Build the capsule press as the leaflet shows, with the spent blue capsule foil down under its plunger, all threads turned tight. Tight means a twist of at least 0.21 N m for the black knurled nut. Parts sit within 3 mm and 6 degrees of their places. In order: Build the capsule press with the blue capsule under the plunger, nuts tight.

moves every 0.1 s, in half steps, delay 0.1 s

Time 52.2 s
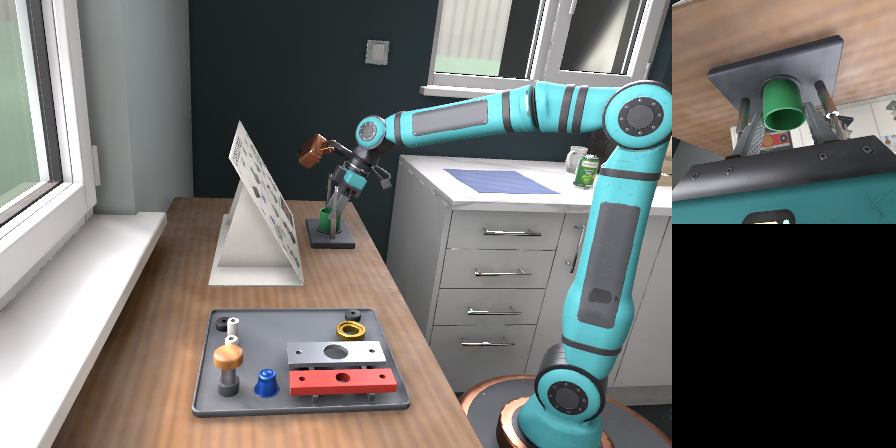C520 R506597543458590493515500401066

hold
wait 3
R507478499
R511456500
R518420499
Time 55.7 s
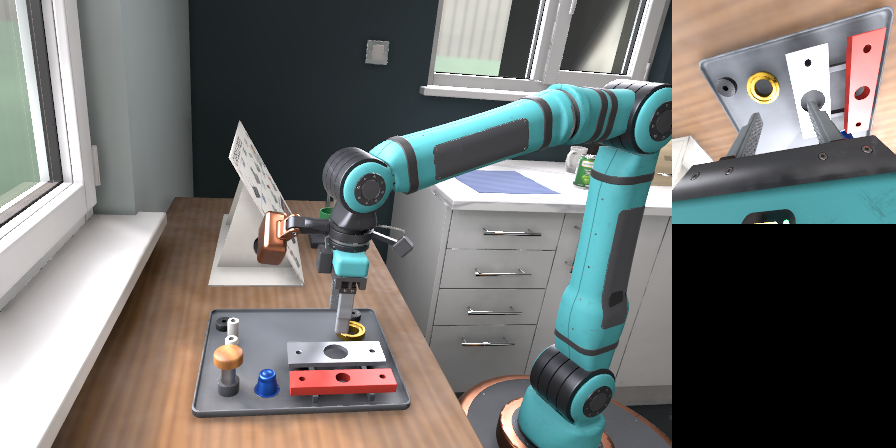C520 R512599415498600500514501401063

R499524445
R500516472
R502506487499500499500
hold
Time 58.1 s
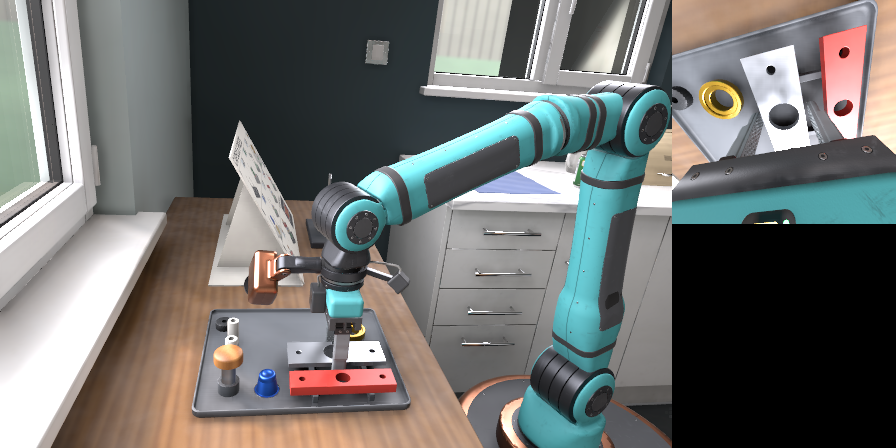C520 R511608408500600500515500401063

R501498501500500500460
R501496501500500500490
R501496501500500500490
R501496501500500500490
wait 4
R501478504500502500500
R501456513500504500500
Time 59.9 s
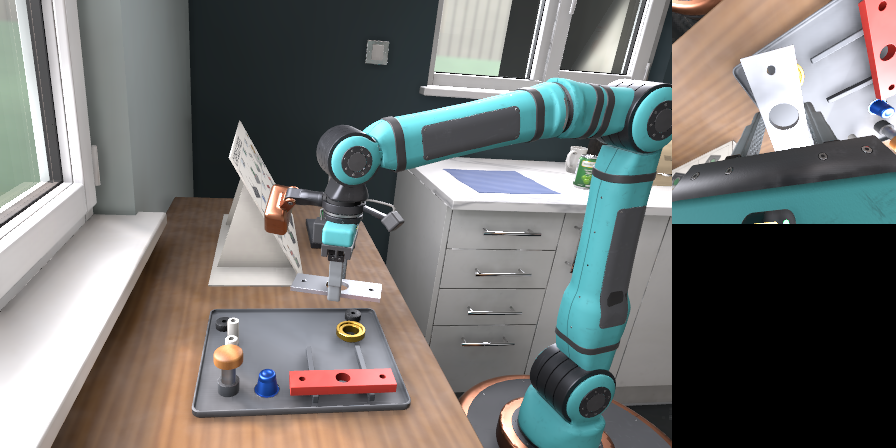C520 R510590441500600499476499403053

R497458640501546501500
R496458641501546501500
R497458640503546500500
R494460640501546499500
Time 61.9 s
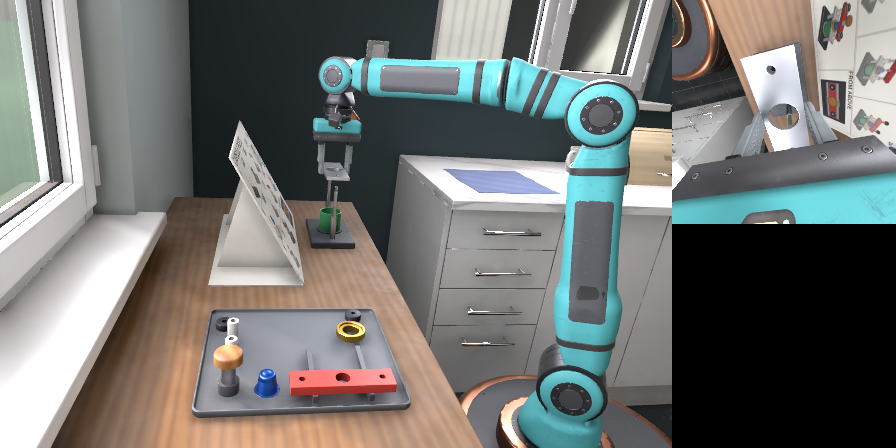C520 R506571543501600500401500485053

R503502500
hold
R501498499
hold
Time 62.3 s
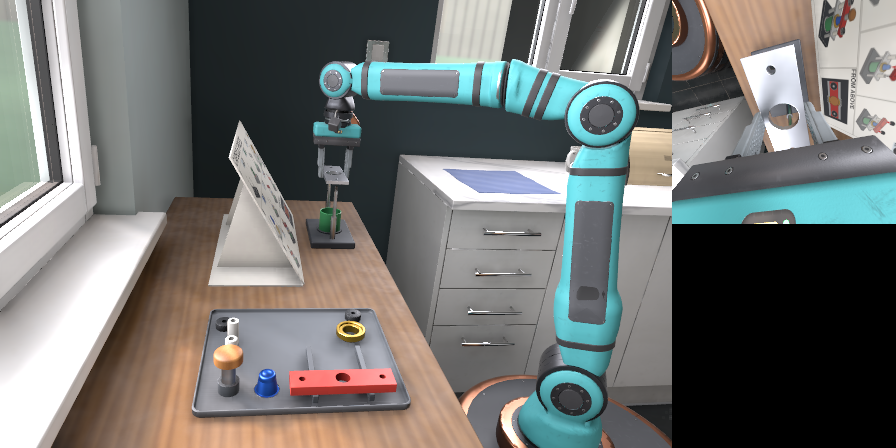C520 R506572543500600500401500485053

hold
R503496497
R503496494
hold
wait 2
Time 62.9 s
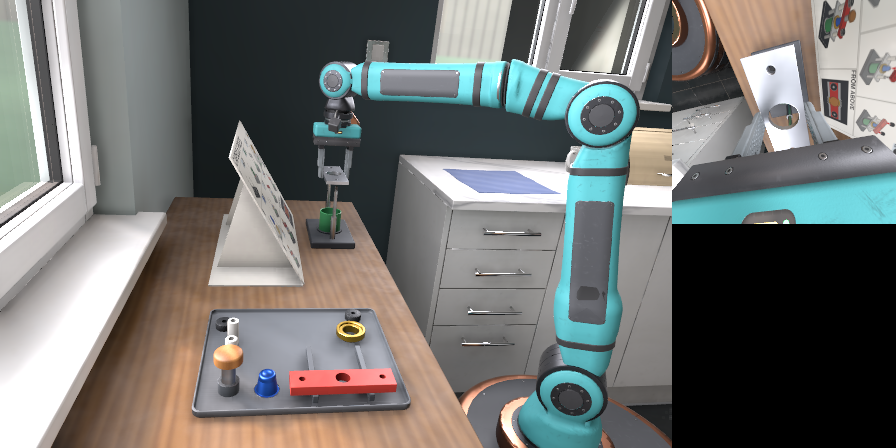C520 R506572543500600500401500485053

hold
R503502497
R503508497
R503514497
R501514499
R501516499
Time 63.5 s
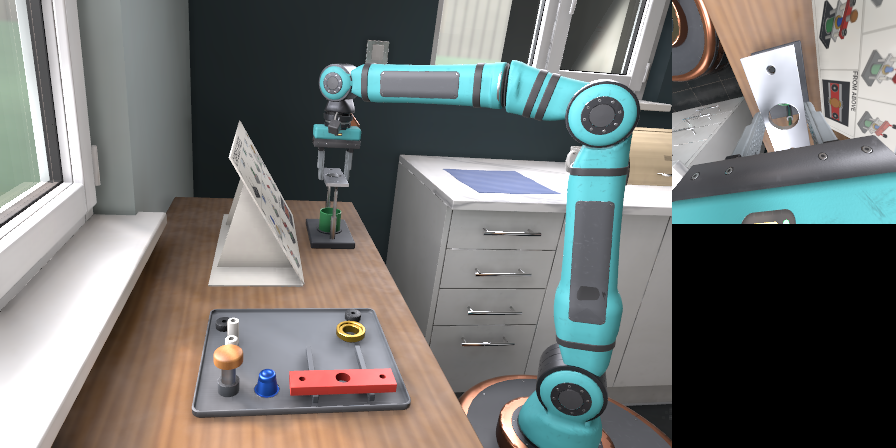C520 R506574543500600500401500485053

R503516497
R503516497
R504512499
R501508499
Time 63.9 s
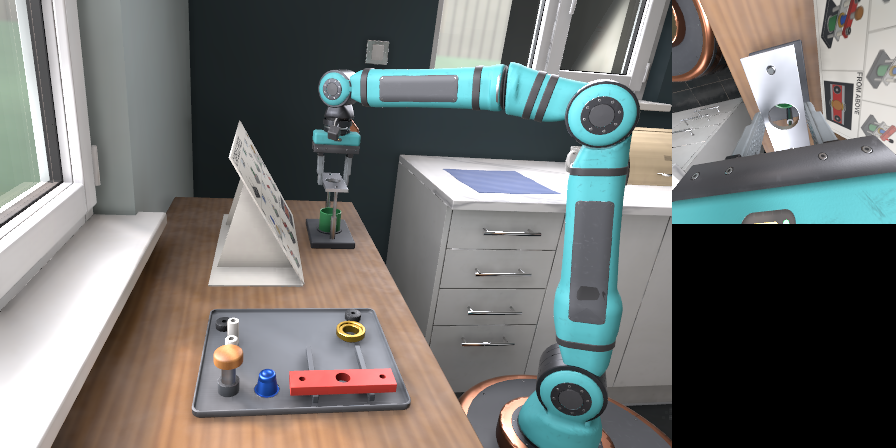C520 R506577543500600500401500485053

hold
R501502499
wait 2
R501496499
R501490499
R501488499
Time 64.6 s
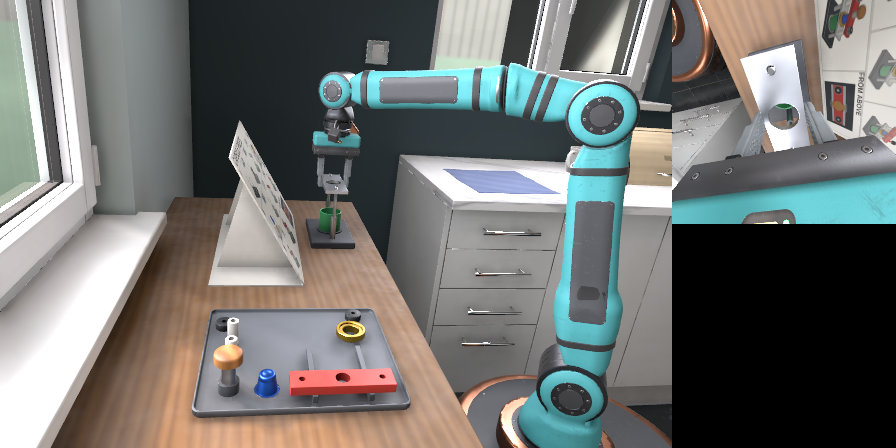C520 R506577543500600500401500485053

hold
hold
R501498499
R501504499
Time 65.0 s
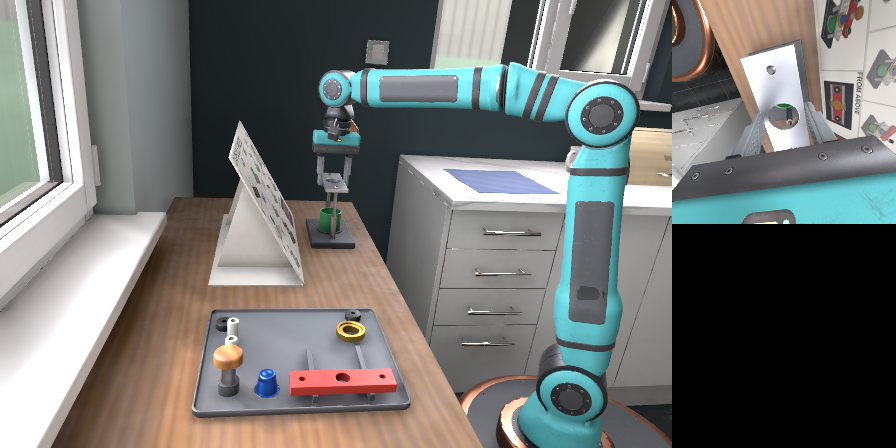C520 R506576543500600500401500485053

R503508497
R503506497
hold
hold
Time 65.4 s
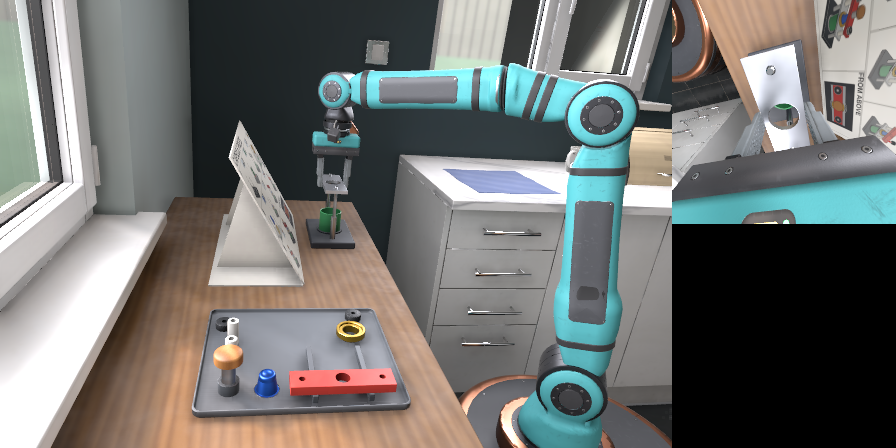C520 R506578543500600499401500486053

R504494499
R504488499
hold
R501488499
R501494499
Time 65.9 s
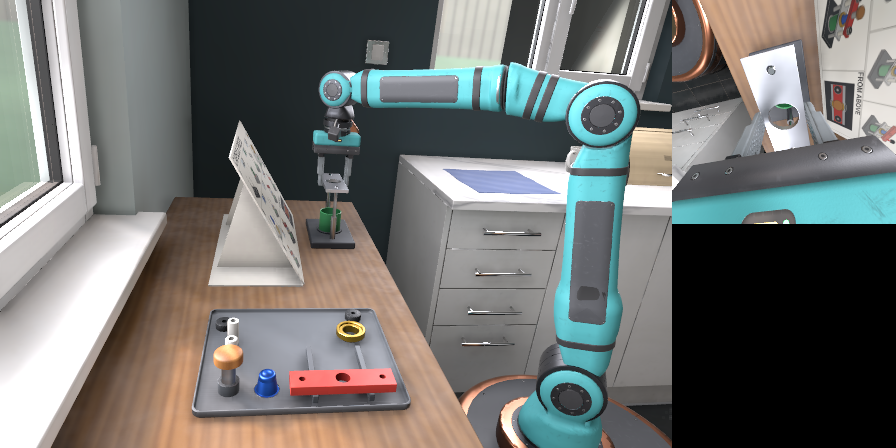C520 R506577543500600500401500485053

R501498499
R501504499
R501508499
hold
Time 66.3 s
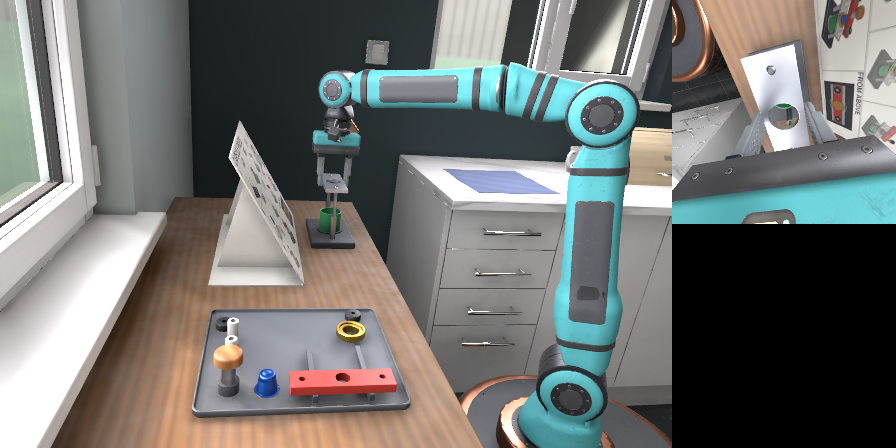C520 R506577543500600500401500485053

hold
hold
hold
R503514497
R503532497
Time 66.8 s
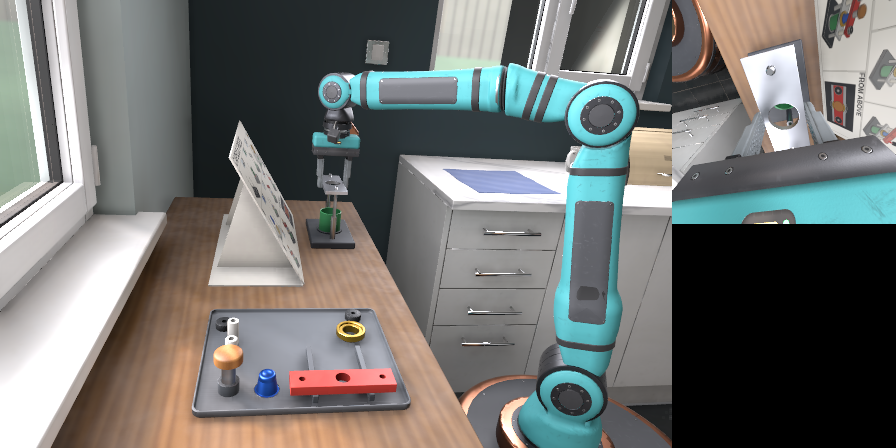C520 R506579543500600500401500485053

R503550497
R503558497
R503556497
R503548497
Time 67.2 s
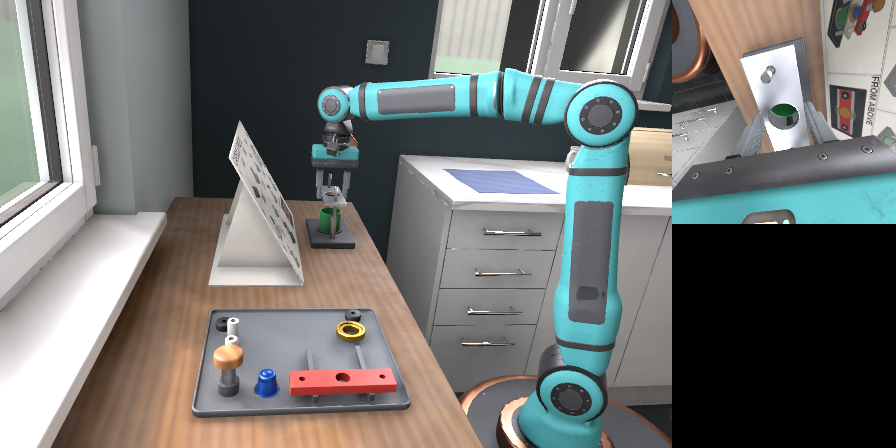C520 R506588543500600500401500485053

R503534497
R501522499
R501510499
hold
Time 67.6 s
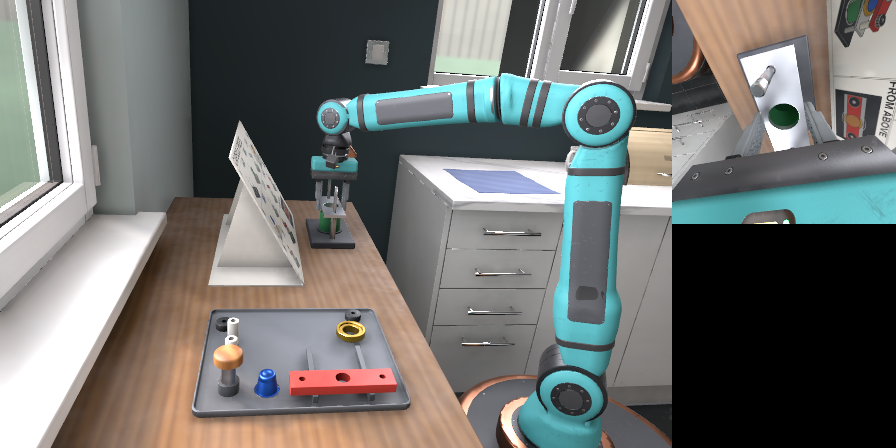C520 R506593543500600500401500485053

hold
hold
R503498497500500500512
hold
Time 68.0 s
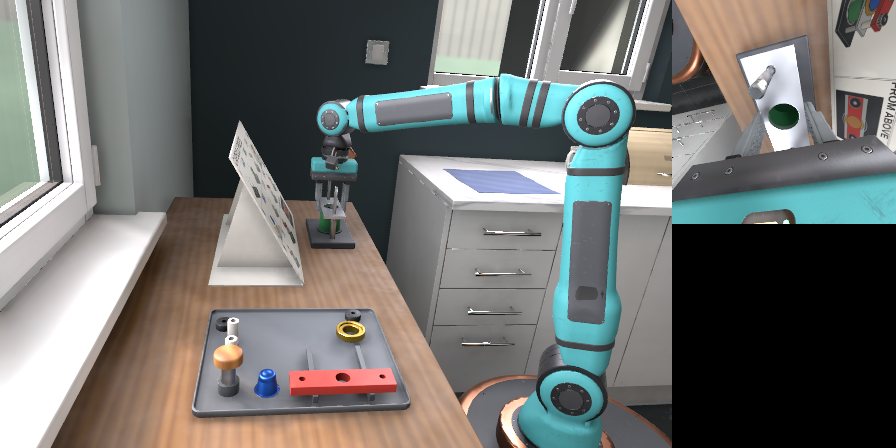C520 R506593543500600500401500485065

hold
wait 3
R501478499
R503460494500496500500
R506450472503484500500
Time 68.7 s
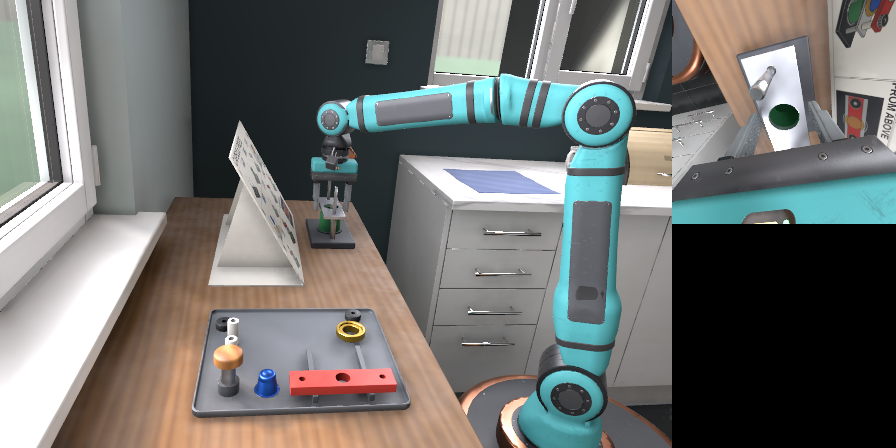C520 R506592543500600500401500485065

R509452449507472501500
R511468428508462503500
R512484421508456503500
R512498418508454503500
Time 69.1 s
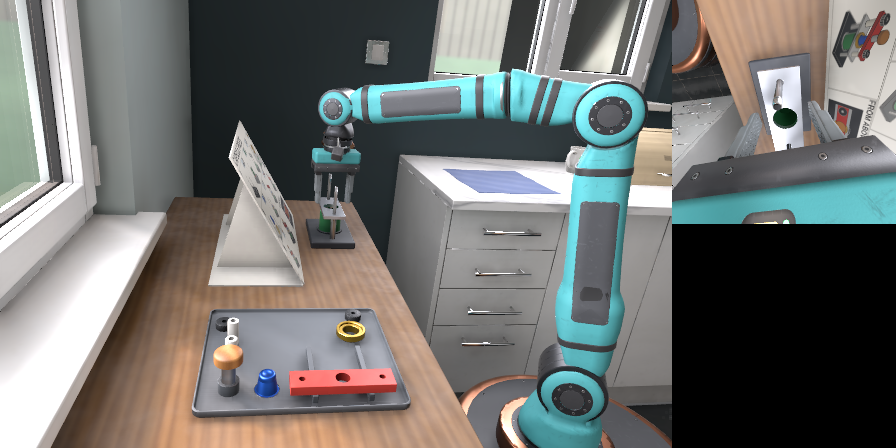C520 R507586534499600503405500469065

R512506418507454504500
R512510418507454504500
R512510415506454506500
R511510414506454506500
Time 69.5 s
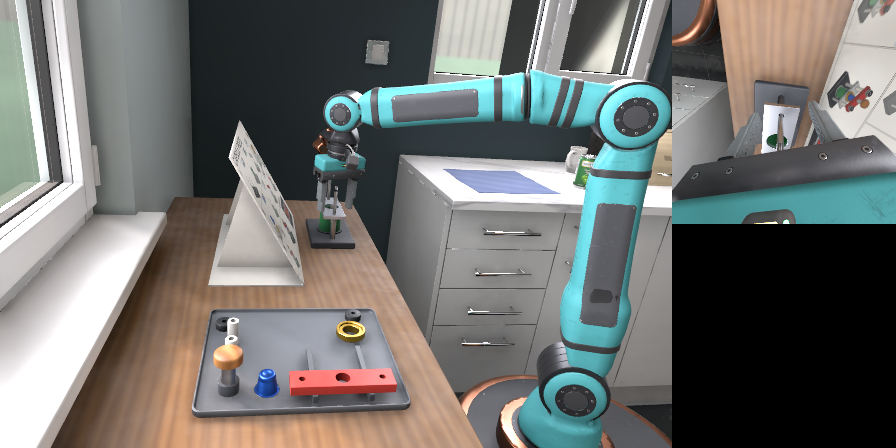C520 R509587519495600508419500442065

R511510414506454506500
R511512417506454509500
R511512417506454509500
R512512415504454507500
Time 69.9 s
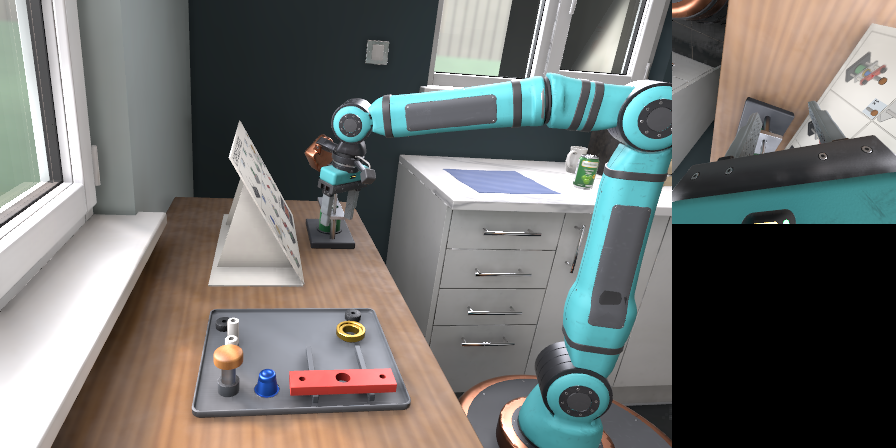C520 R510589506490599509435500424065

R511510414504454507500
R511510414503454509500
R509510415503454509500
R509512415501454510500
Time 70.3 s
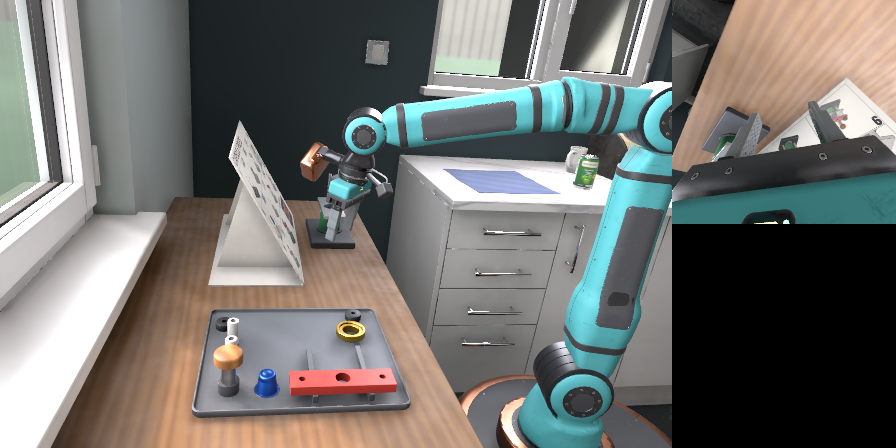C520 R511591492483598508457501409065

R511512414501454510500
R511512414500454508500
R511510414500454508500
R511510414498454510500
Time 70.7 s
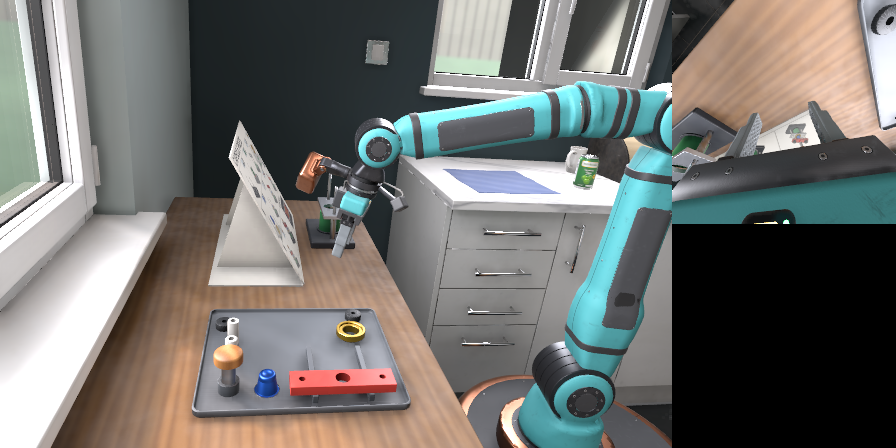C520 R513594476476597504487501401065

R512510412498454510500
R512510412498454510500
R511512411497454508500
R511512411496454510500
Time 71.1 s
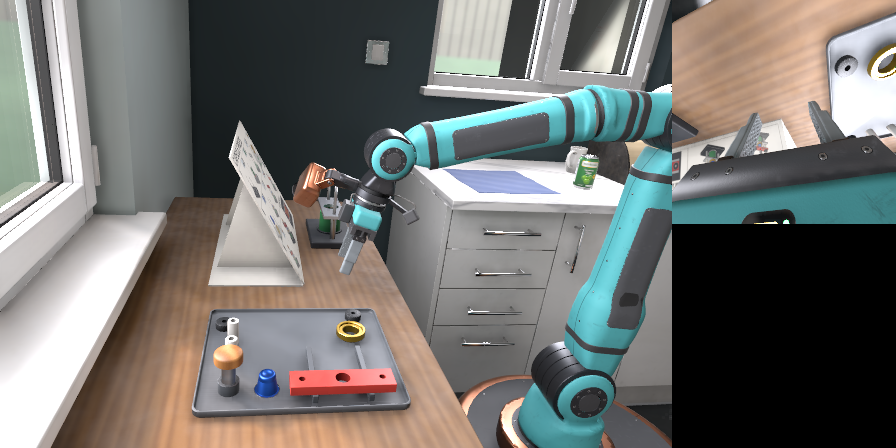C520 R514596463471596498511501401065

R511510411494454508500
R512510412494454508500
R512510412494454508500
R512512412494454508500
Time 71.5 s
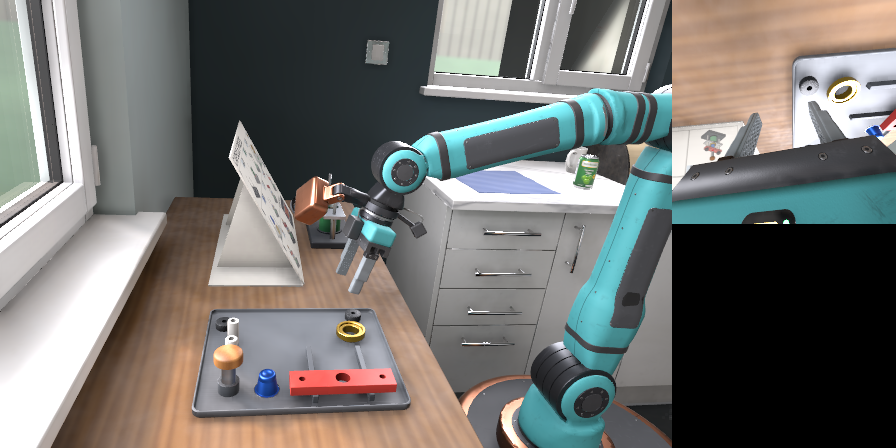C520 R516598448469594488537500407065

R512512412494454508500
R512512418493458507500
R512512427494462506500
R508512445496472504500
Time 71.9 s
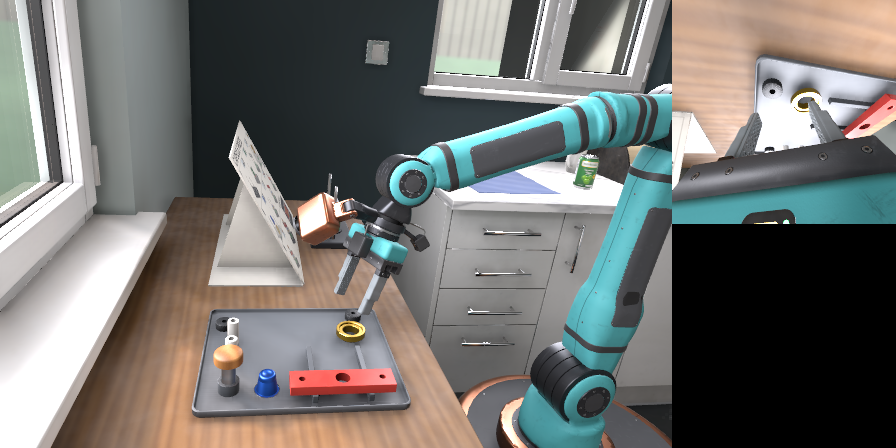C520 R518601434469592477560500420065

R506512460494480503500
R503508477496488501500
hold
hold
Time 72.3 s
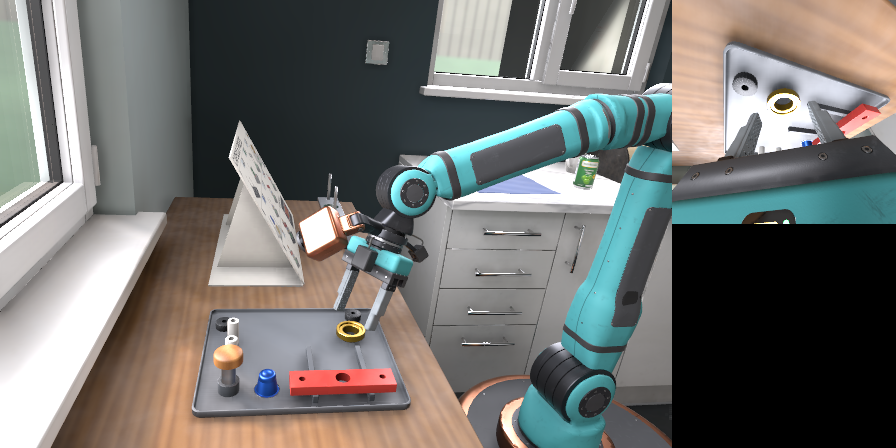C520 R519603427471591472569500427065

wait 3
R501498501
R501498504
hold
hold
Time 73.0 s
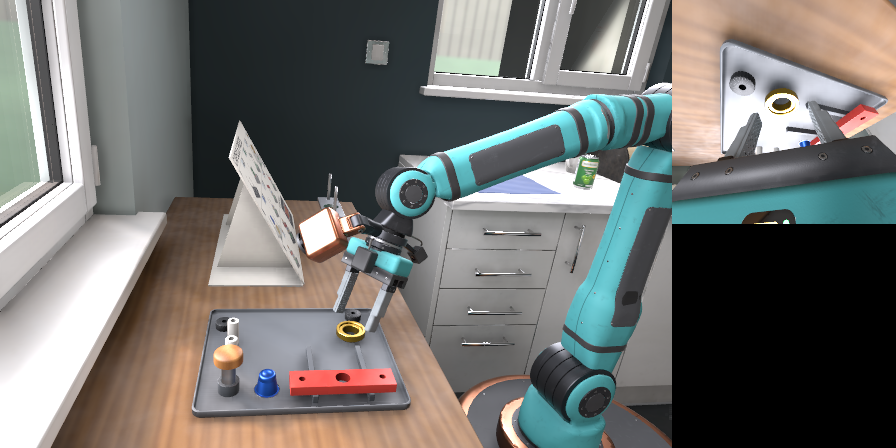C520 R518603427471591472569500428065

hold
hold
R499508499
R497518497
R497524497
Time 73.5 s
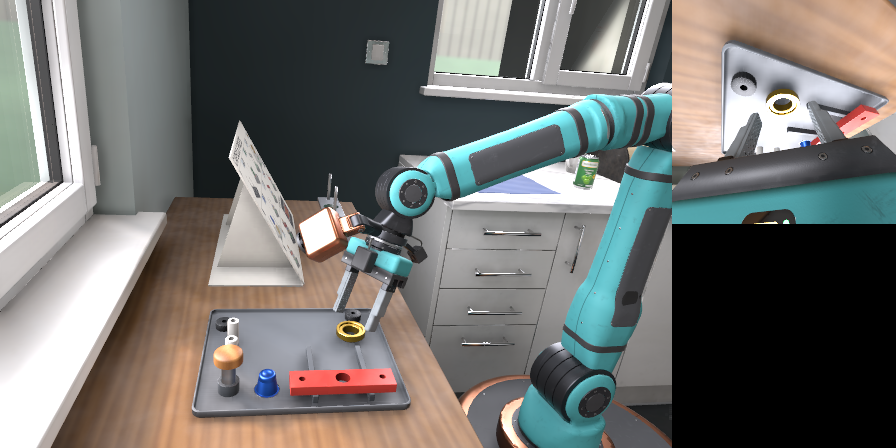C520 R518604427471591472569500428065

R497522497
R500514500
hold
hold
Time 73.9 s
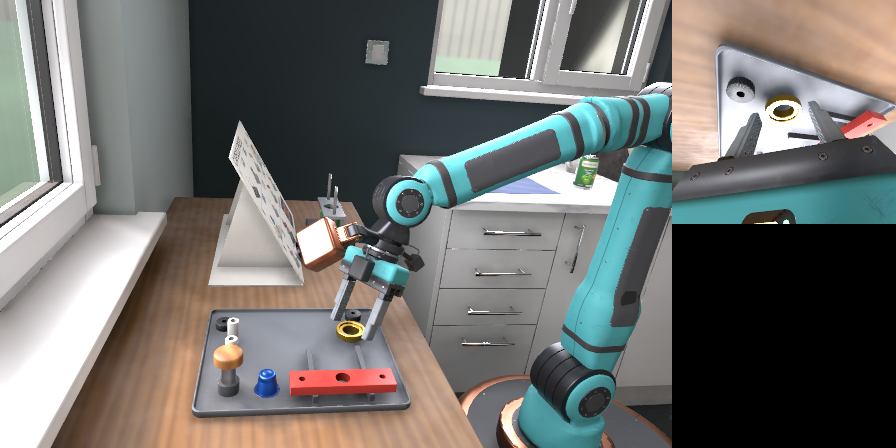C520 R518607427471591472569500428065

R503498500
hold
hold
R500498500500500500460
R500498500500500500460
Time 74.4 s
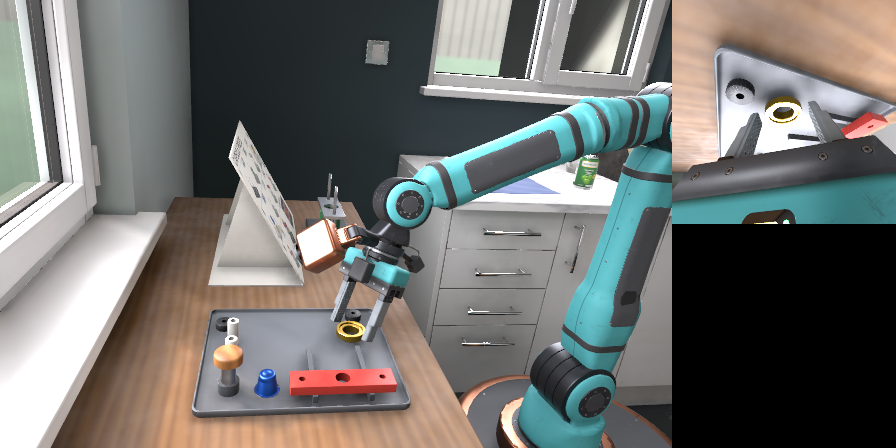C520 R518607427471591472569500428053

R500498500500500500460
R503498500500500500490
R503498500500500500490
R503498500500500500490
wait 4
R501482507500502500500
R500464520
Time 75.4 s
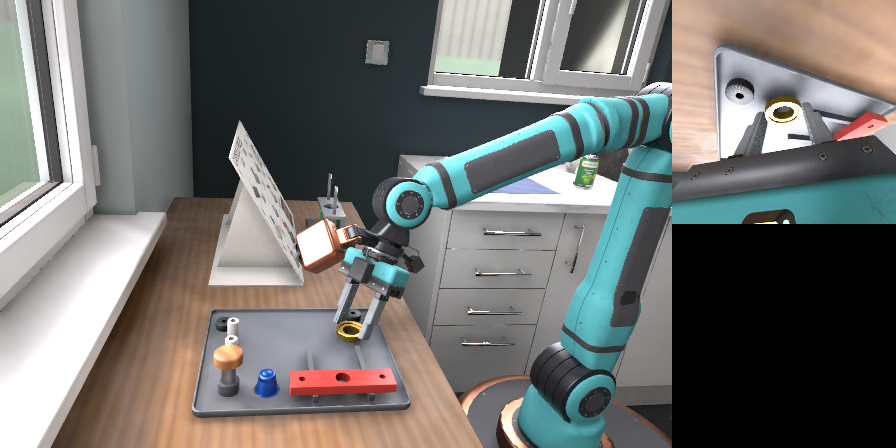C520 R518607427471591472569500427049

R495448549500508500500
R494440582500512500500
R490440607500516500500
R489442623501518501500
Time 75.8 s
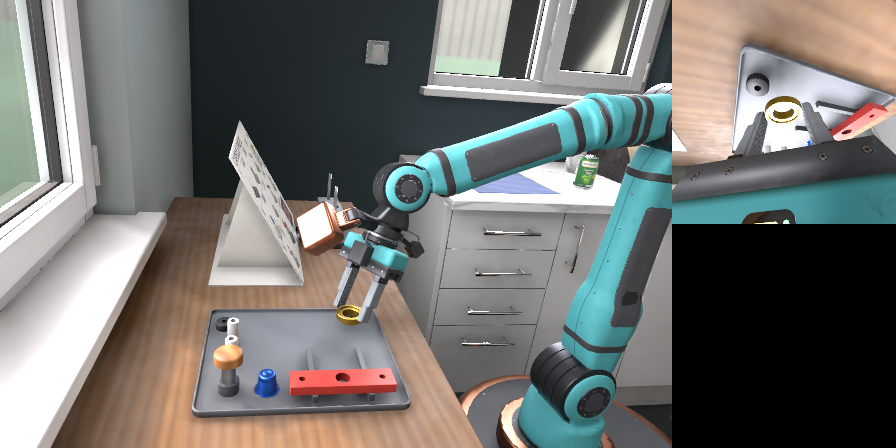C520 R517599435470591473565499424049

R487446627501520501500
R487446630501520501500
R487448630503520500500
R487448630503520500500
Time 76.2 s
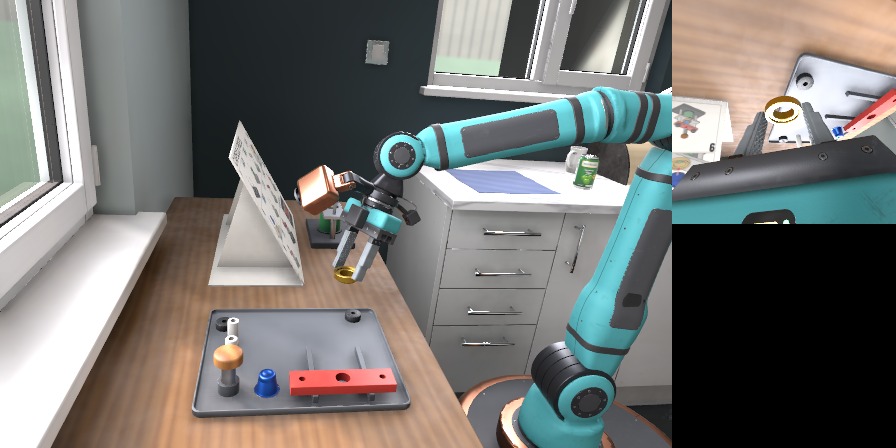C520 R514591457466591476557499418049

R486446631503520500500
R487446633501520499500
R487446633500520500500
R489448631500522500500
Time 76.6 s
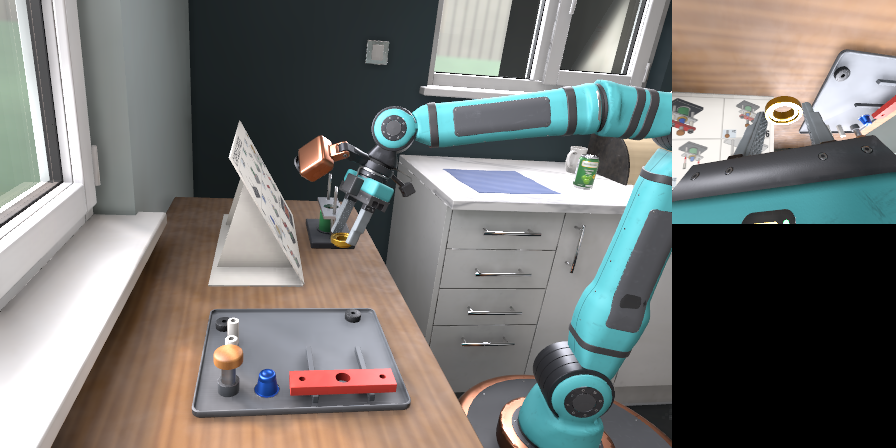C520 R512581481464591481546499411049

R487446630501522501500
R487446630503520500500
R487448630503520500500
R487448630503520500500
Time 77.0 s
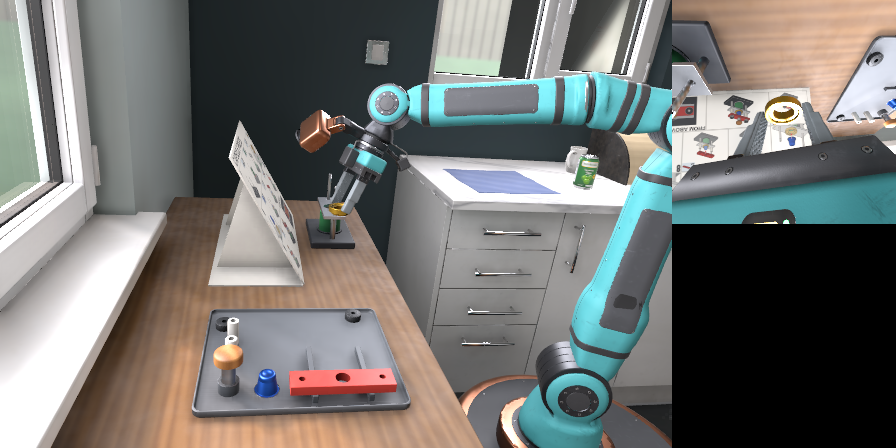C520 R510573500462591484536499407049

R489448631500520500500
R489448631500520500500
R489462631500520500500
R487484630503520500500
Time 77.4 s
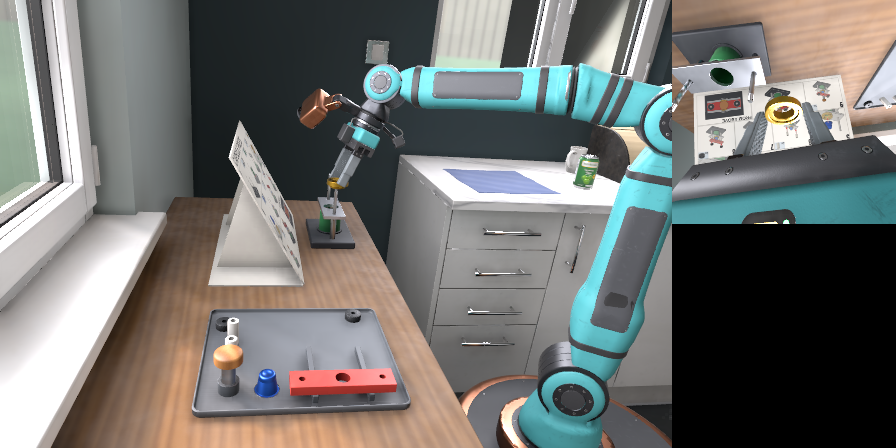C520 R508565522461591488525499403049

R490528610503518500500
R492570586503514500500
R495596552
R498600527
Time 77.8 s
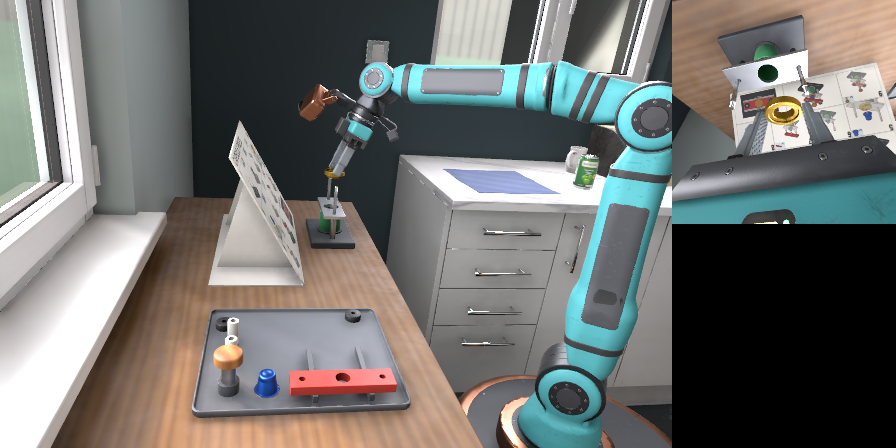C520 R506571540460591493516499401049

R501582510500502500500
R503558503
R503532500
hold
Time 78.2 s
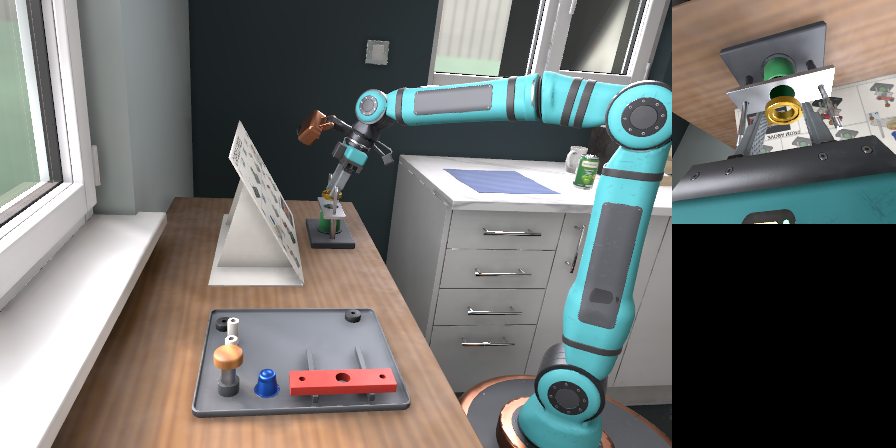C520 R506584543460591493515499401049

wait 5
R503496497
hold
hold
R503500497
R503506497
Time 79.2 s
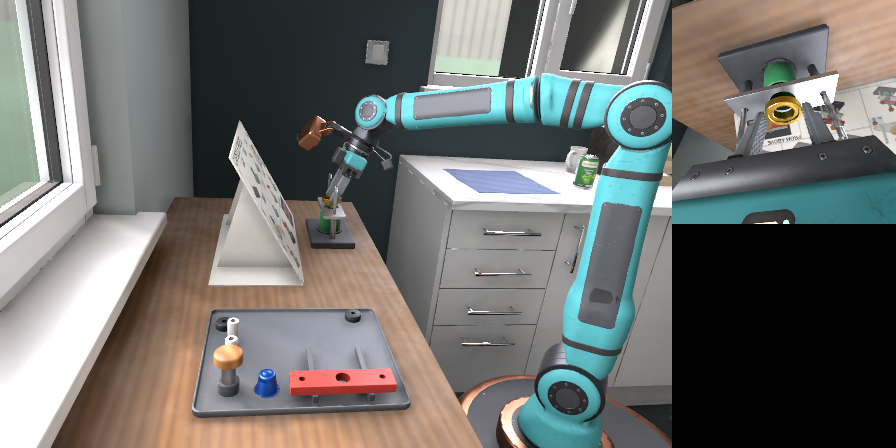C520 R506586543460591493515499401049

R503510497
R503512497
R503512497
R501510499
